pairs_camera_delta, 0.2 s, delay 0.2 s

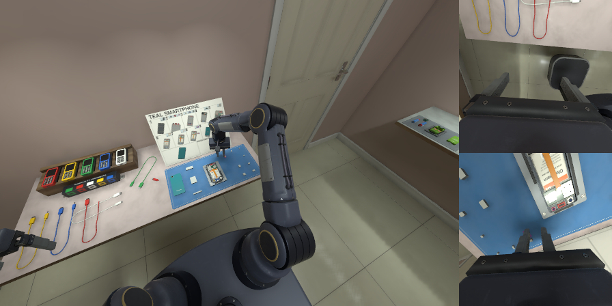R -51 9 900, 2 65 76, -100 5 -2, 23. L -571 286 425, 0 64 76, 92 -31 26, 110. Base. Head -24 50. Camera 736, 0 -64 -77

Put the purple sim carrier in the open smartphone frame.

R: position x=+15 y=-17 z=+34 rotation rx=+0.5 ry=-17.2 rz=-18.9 | L: position x=+0 y=+0 z=+0 rotation rx=+0.0 ry=+0.0 rz=+0.0
